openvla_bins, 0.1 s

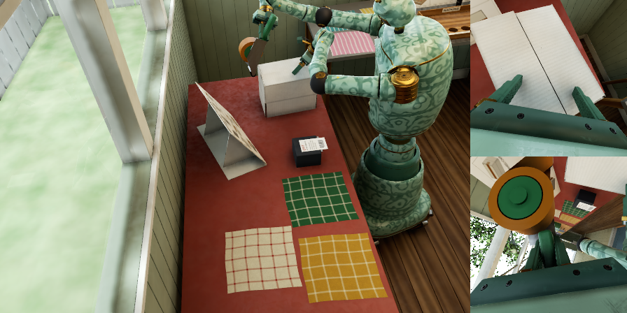R 133 -546 1904, -8 95 -30, 90 20 39, 22. L 315 -444 2037, -42 42 81, 48 -65 59, 100. Base. Camera 1353, -11 -71 -70

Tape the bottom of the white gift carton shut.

129 128 128 128 128 128 27 128 127 129 128 128 128 232 128 128 128
